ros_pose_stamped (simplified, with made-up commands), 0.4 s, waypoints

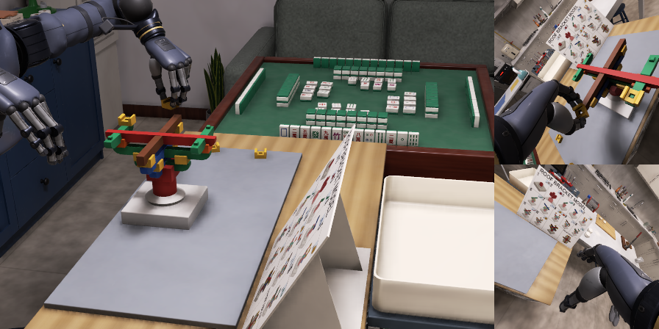R 424 -334 330, 0 0 -100, 100 0 0, 96, tips 15 -12 123, 21 106 124, 4 106 125, -13 107 122, -28 104 102. L 437 206 228, 4 -2 -100, -89 46 -4, 26, tips 14 -25 125, 24 -66 125, 6 -66 125, -10 -43 56, -22 -42 51. Camera 1033 -1199 743, -26 87 -41, 96 28 -2
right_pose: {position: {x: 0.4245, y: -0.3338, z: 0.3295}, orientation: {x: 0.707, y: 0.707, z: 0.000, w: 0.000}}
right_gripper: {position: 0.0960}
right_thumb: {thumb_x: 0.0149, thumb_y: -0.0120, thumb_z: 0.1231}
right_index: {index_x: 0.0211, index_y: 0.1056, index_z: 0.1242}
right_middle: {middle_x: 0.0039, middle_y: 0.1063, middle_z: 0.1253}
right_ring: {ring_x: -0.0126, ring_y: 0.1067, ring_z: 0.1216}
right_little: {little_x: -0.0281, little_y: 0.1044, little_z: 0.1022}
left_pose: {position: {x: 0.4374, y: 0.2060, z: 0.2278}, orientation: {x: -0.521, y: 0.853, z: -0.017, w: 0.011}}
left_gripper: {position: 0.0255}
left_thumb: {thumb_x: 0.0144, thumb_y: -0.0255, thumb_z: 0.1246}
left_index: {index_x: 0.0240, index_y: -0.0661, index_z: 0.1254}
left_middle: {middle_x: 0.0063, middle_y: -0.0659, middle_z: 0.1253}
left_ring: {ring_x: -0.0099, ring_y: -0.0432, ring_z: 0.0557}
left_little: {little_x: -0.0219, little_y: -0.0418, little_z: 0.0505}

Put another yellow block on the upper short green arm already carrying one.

right_pose: {position: {x: 0.4242, y: -0.3338, z: 0.3292}, orientation: {x: 0.707, y: 0.707, z: 0.000, w: 0.000}}
left_pose: {position: {x: 0.3958, y: 0.0680, z: 0.2538}, orientation: {x: -0.686, y: 0.727, z: -0.014, w: 0.015}}
left_gripper: {position: 0.0110}
left_thumb: {thumb_x: 0.0159, thumb_y: -0.0372, thumb_z: 0.1223}
left_index: {index_x: 0.0226, index_y: -0.0608, index_z: 0.1234}
left_middle: {middle_x: 0.0060, middle_y: -0.0600, middle_z: 0.1233}
left_ring: {ring_x: -0.0100, ring_y: -0.0435, ring_z: 0.0556}
left_little: {little_x: -0.0215, little_y: -0.0418, little_z: 0.0504}
